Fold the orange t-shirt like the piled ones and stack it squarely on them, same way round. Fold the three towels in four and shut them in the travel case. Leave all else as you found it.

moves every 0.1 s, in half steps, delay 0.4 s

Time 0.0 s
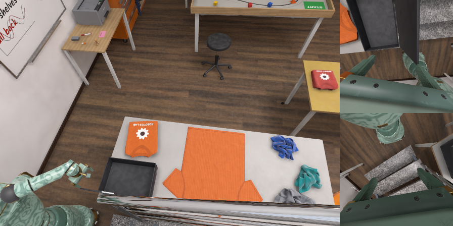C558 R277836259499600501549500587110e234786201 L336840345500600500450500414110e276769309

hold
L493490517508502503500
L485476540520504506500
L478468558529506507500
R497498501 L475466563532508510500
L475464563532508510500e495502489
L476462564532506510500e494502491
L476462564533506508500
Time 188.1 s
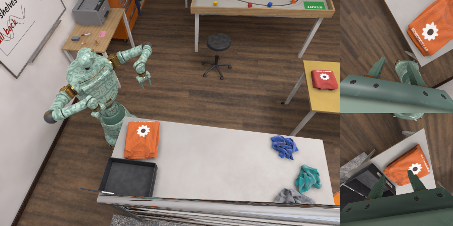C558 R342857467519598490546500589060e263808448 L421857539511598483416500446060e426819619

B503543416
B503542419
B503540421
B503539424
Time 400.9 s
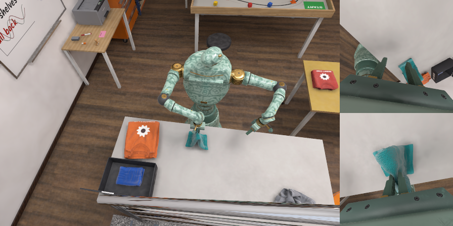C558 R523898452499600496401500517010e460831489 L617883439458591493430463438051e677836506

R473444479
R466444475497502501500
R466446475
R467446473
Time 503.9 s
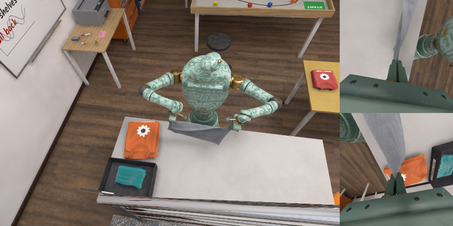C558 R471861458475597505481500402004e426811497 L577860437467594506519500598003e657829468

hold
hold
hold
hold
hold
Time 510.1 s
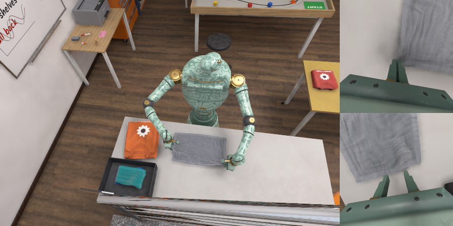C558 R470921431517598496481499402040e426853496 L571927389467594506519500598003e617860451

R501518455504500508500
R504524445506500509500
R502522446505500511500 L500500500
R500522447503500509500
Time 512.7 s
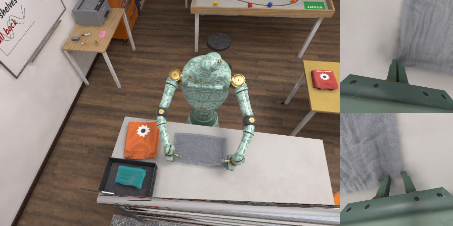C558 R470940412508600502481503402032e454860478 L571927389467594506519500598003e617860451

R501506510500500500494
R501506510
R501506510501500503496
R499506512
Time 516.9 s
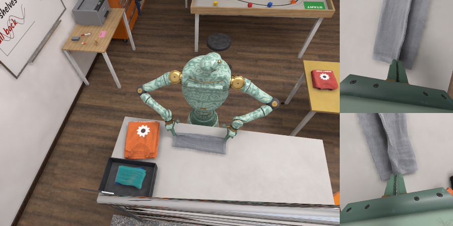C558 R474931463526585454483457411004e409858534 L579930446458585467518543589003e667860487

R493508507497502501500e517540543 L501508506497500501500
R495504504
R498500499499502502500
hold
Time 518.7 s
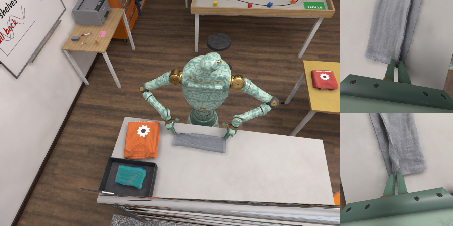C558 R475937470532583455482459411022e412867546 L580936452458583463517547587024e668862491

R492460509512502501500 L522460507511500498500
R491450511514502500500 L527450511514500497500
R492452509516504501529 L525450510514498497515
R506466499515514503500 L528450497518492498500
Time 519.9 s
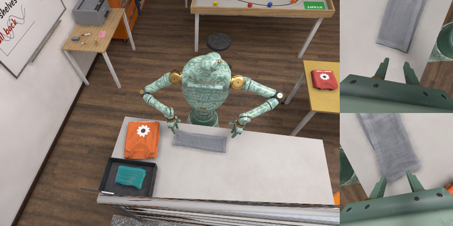C558 R479923468522592469461480410054e413868536 L593914450467593482505521598041e673846493

R534488482516532501500e532498427 L529450481521480495510
R533488483515532503500e532490427 L528454480515480496500
R531488482517532504500e532486430 L527460482508482496500
R531488482516530501500e535482434 L527462482503482495500
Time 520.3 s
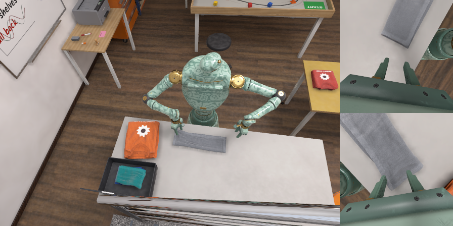C558 R486921464514596476440489421054e420874523 L600903445472596494492504600041e673842492

R534490482516530501521e535482441 L525462481501480496500
R538498482512532501500e537488448 L524462482502480497500
R543504483504534501500e538494454 L524462482503482495500
R543508483503536499500e540498459 L525462481502482494500
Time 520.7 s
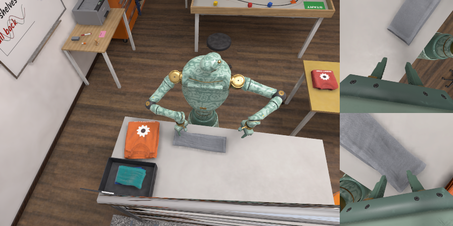C558 R493918460507599485424496436054e427873508 L606893441476597500478495597051e673840491

R544510481503536499500e540498462 L525462481502482494500
R546508482503536499500e543496464 L524462482502482497500
R546508482503536499500e542496466 L523466484502482497500
R544508481503534499500e543496469 L516478491
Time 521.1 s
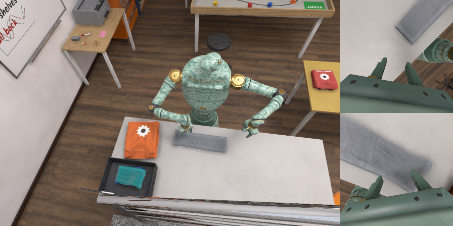C558 R501919456504600491410499456075e435870496 L611885437479598498464494593051e673838491

R544510481503534499500e544496470 L507492497501496498500
R544508484503536499500e545494472 L500498500
R544508484503536499500e545494472
R544508481503534499500e546494475
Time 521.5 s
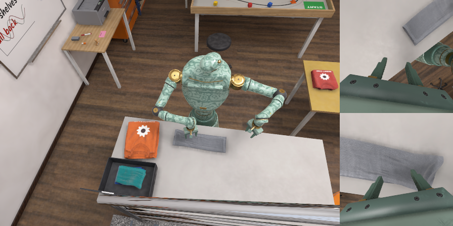C558 R511921452501600493402500481075e444870489 L616878433482598497452494588051e673836490

R541508482503532499500e543494479
R526504491501520498500e528496487
R508500498500508500500
hold
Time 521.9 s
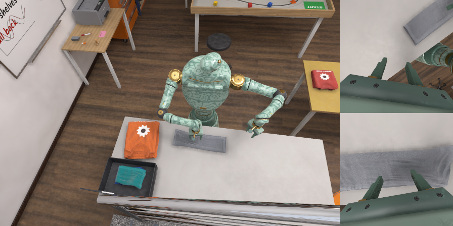C558 R520923448499600495400500507075e453869482 L616878433483598497452494587051e672836489

hold
R506524506e501504503
R510548514e504504501
R510560517e507504500
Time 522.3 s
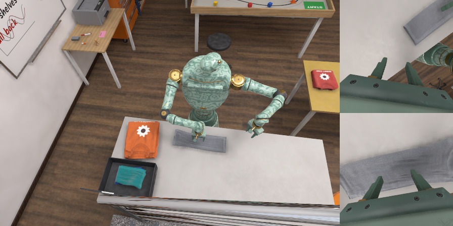C558 R525924446499600497402499520075e459868479 L616878433483598497452494588051e672836489

R509556516e507502500
R507540512e506500499
R502524504e501498498
R499516502e501498498
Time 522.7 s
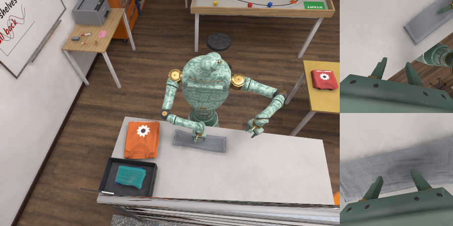C558 R526930448499600497402499519075e460868479 L616878433483598497452494588051e672836489

R500514500e500498500
R499510502
hold
hold
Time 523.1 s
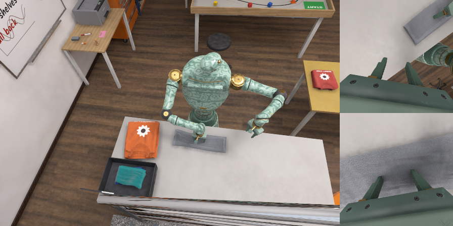C558 R527938450499600497402500519075e462868479 L616878433483598497452494588051e672836489

hold
R499508502500500500493
hold
hold
hold
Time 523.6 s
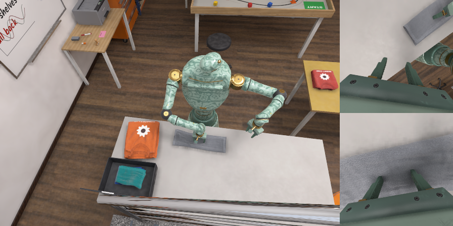C558 R527939450499600496402500520075e462868478 L616878433483598497452494588051e672836489

R499506502500500500492
hold
R497508501500500500492
hold
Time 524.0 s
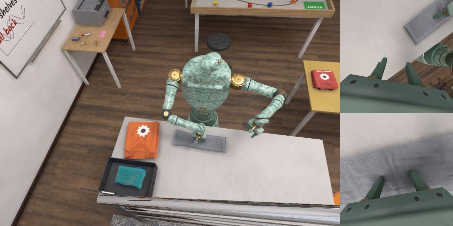C558 R527939450499600496402500520069e462868478 L616878433483598497452494588051e672836489

R497508501502500501492
hold
R499508502500500500492
hold
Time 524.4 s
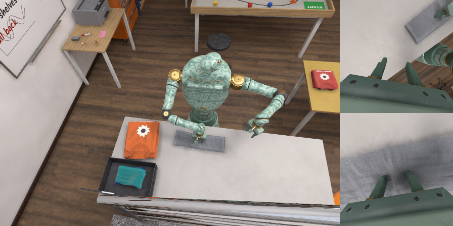C558 R527939450499600496402500520053e462868479 L616878433483598497452494588051e672836489

R497508501500500500492
hold
R497508501500500500492
hold
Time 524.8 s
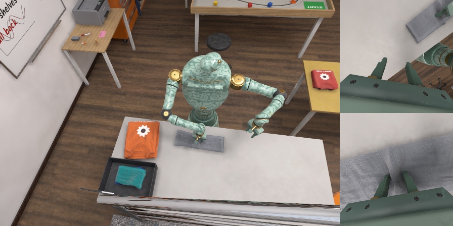C558 R527939450499600496402500520038e462868478 L616878433483598497452494588051e672836489

R497508501502500501492
hold
R497508501500500500492
hold
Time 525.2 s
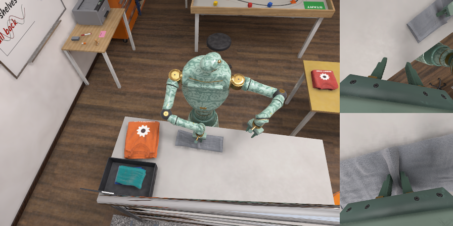C558 R527939450500600496402501519023e462868479 L616878433483598497452494588051e672836489

R497508501500500500495
R497508501502500501495
R497508501502500501495
R497508501499500502495
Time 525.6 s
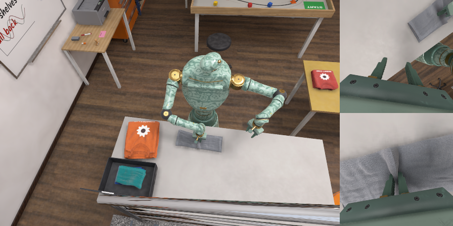C558 R527939450500600496402501519011e462868478 L616878433483598497452494588051e672836489

hold
hold
hold
hold
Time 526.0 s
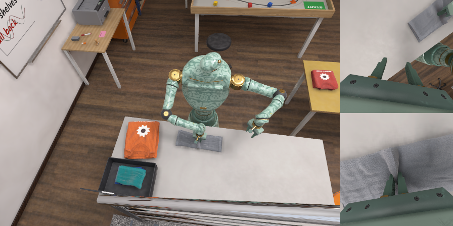C558 R527939450500600497402500520009e462868478 L616878433483598497452494588051e672836489

R497490501
R497470501
R497456501
R499452502
R502450501
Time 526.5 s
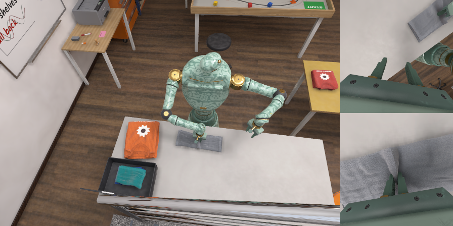C558 R527939450499600496402500520009e462868478 L616878433483598497452494588051e672836489

R502452501
R500452500
R499452502
R499452502
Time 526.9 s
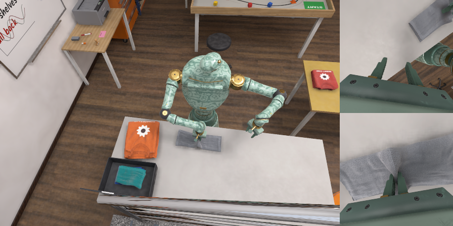C558 R527930450499600496402500520008e460863477 L616878433483598497452494588051e672836489

R500452500
R500448500
R500444500
R500442500
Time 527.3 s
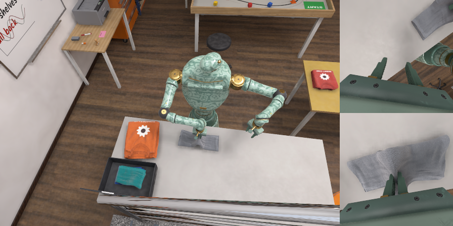C558 R527920450499600496402500520008e459857475 L616878433483598497452494588051e672836489

R500444500
R500444500
R500444500498500499500
R500442500
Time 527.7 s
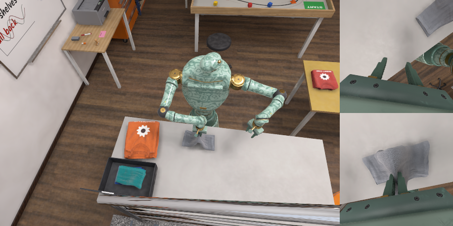C558 R527909450499600496402500520008e458851473 L616878433483598497452494588051e672836489

R500442500
R500444500
R498444496
R484446484497498501500
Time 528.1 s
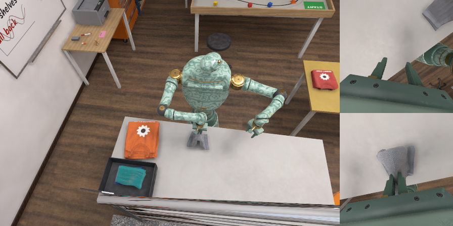C558 R527897449499600495402500520008e457843472 L616878433483598497452494588051e672836489

R470450473
R463452465
R461452462
R462452463497500501500
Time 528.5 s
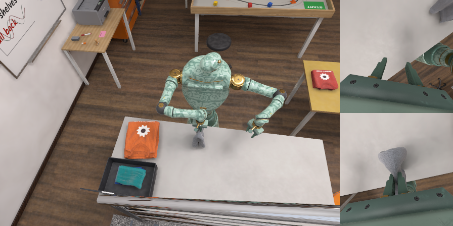C558 R526885449499600495402500519008e457835472 L616878433483598497452494588051e672836489

R461452464
R461452464
R462452463
R462452463497500501500
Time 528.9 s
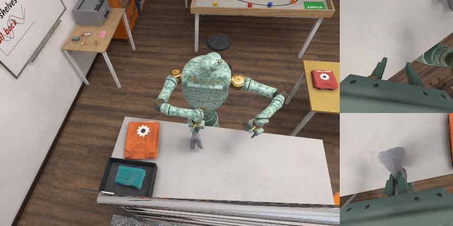C558 R518875441499600494402500519008e453828473 L616878433483598497452494588051e672836489

R461452464
R463452465
R466454468
R478470478
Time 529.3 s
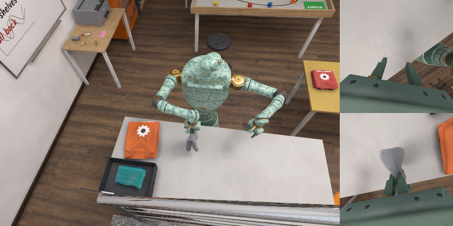C558 R510865433499600493402500519008e451821476 L616878433483598497452494588051e672836489

hold
hold
hold
hold
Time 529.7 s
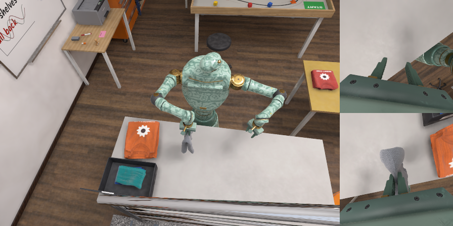C558 R503855426499600492402500519008e450814477 L616878433483598497452494588051e672836489

hold
B499496504
B497490511
B495482519
